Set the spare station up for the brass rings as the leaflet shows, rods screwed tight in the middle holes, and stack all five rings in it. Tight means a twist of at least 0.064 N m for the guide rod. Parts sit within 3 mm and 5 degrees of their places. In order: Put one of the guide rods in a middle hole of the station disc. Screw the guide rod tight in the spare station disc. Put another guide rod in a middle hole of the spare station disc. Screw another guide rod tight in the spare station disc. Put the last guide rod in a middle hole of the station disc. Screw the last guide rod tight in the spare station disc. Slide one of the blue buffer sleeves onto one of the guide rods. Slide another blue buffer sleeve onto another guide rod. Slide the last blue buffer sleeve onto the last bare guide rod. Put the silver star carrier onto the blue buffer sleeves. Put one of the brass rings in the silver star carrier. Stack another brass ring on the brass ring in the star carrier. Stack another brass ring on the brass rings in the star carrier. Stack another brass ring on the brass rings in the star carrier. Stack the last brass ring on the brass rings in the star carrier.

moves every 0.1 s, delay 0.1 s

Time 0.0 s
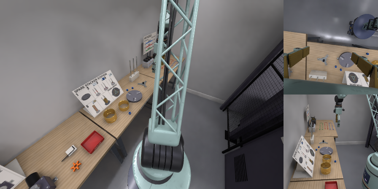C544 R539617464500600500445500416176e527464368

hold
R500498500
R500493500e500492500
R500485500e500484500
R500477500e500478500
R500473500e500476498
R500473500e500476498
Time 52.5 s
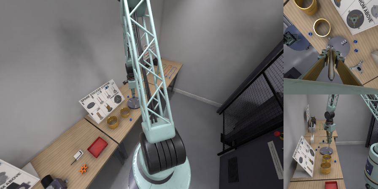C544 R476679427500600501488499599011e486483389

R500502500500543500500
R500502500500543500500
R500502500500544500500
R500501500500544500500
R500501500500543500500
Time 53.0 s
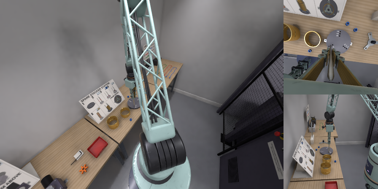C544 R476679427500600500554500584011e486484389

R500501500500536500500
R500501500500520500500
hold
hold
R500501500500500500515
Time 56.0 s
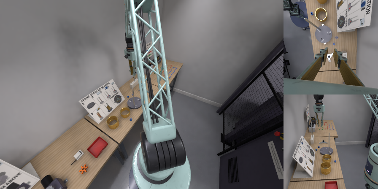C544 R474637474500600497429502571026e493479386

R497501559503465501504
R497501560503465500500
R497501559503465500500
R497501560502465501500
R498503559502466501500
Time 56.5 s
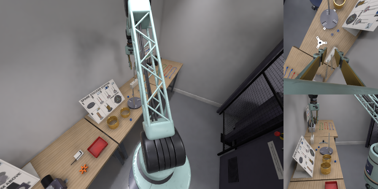C544 R473636505501600498401501516036e492497404

R498504555503469501500
R498504548503472501500
R498503536503479500500
R499504526503485500500
R498503515503491500500
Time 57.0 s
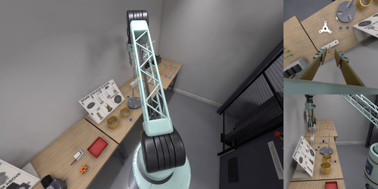C544 R472637530500600497407499464036e491521419

R499501510503495500500
R499501505502498500500
hold
hold
hold
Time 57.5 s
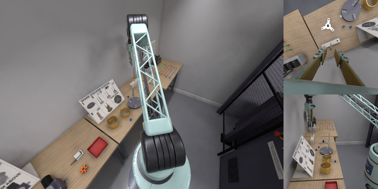C544 R472638535500600500411500455036e491525422

R500510500
R500523499500500500496
R500538499
R500546500501500500492
R501551500
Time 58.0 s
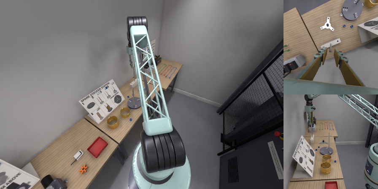C544 R472648534501600499411500455029e491528423

R500553500501500500496
R500551500
R500547500
R500537500501500501500
R500527500
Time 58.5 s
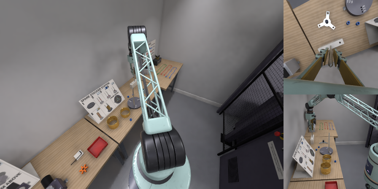C544 R472674534501600499411500455024e490539428

R500513501
R500504500501500500503
hold
R500500500500500500476
hold
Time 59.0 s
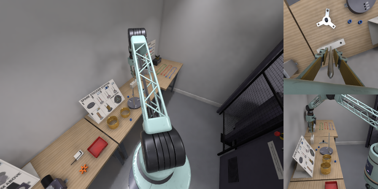C544 R472679534500600500411500455027e490543430

hold
hold
hold
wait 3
R500488500
R500475500
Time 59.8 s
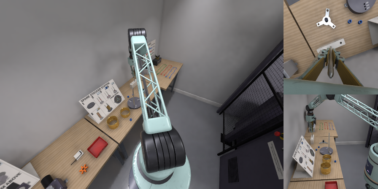C544 R472679534500600500411500455011e490543430

R500460500
R500454500
R500460498499498500500
R501470494499495500500
R503480482500487500500
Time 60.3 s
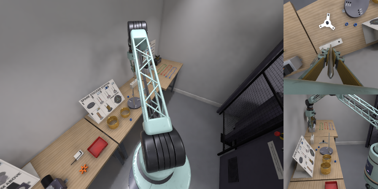C544 R472660534500600500411500454011e490533426

R505482469500477500500
R507481456500468500500
R508481449499462499500
R508483445497459499500
R509484444497458499500
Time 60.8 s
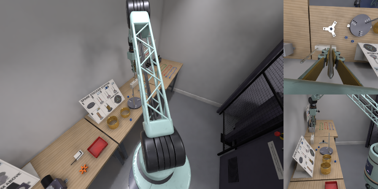C544 R475652515500600503445502416011e492511413

R509487445496459499500
R510490446496459499500
R510492447497459499500
R511495448497459499500
R512500448497459499500
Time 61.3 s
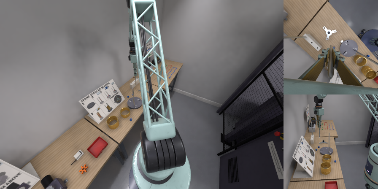C544 R480647487499600503516503401011e495489396

R513506450497459499500
R514515452497460499500
R515521454497460499500
R514528457498460499500
R513530461498460499500
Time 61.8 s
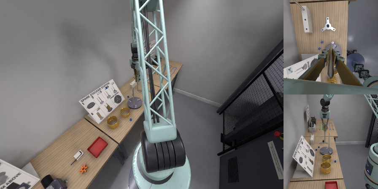C544 R487654462499600502578502438011e498479386

R509532469498464499500
R506531478498469499500
R503526487498478499500
R502519493499487499500
R501512497500494500500
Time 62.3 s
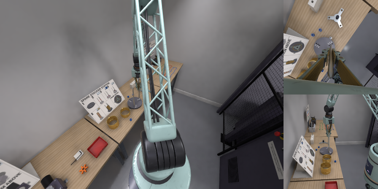C544 R490669449500600500599500487011e499482390

R500507499
hold
hold
hold
hold
hold
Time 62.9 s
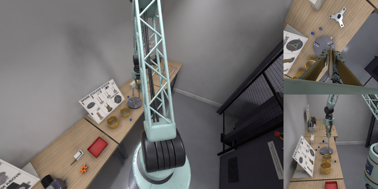C544 R490672449500600500599500490011e499484392

R500501500
R500502501
R500504502
R500504501
R500505500
R500505500
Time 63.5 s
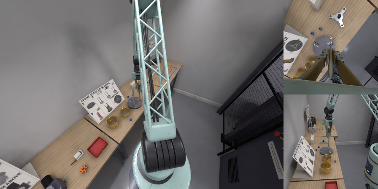C544 R490674449500600500599500490011e499485394

R500505500
R500505500
R500505500
R500505500
R500505500
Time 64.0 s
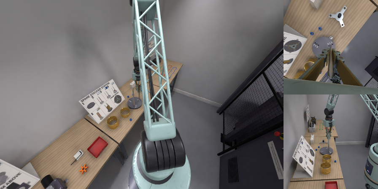C544 R490677449500600500599500490011e498487395

R500499500
hold
R500499499
hold
hold
hold
